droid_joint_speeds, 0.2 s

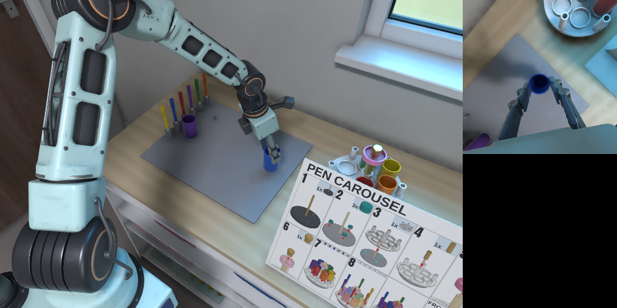R joints -29 44 -37 106 36 28 4, 576 -31 110, 23 -14 -96, -51 -86 0, 46. Torso joints 340. Base. Camera -7 -331 822, 53 40 -74, 57 -82 -4

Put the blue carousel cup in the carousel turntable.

[-0.15, 0.05, -0.50, -0.47, -0.12, 0.69, 0.47, 0.69, 0.000, 0.000, 0.000, 0.00]
